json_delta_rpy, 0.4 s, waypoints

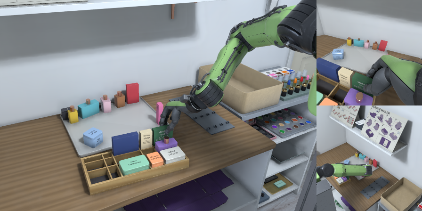R 310 -438 96, 40 1 -92, 8 -100 2, 15, tips 15 33 125, 21 64 126, 4 63 125, -10 40 66. Base. Camera 656 358 662, -32 -82 -48, -93 36 2

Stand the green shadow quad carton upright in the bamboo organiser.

{"arm": {"position": {"x": 0.1, "y": -0.3, "z": -0.3}, "rotation": {"roll": 0.1, "pitch": -0.1, "yaw": 0.0}, "grip": 0.25, "thumb": {"thumb_x": -2.0, "thumb_y": -6.0, "thumb_z": 0.0}, "index": {"index_x": 0.0, "index_y": 3.0, "index_z": 0.0}, "middle": {"middle_x": 0.0, "middle_y": 3.0, "middle_z": 0.0}, "ring": {"ring_x": 0.0, "ring_y": 0.0, "ring_z": 0.3}}, "base": {"forward": -0.1, "left": 0.0, "turn_left": 0.1}}
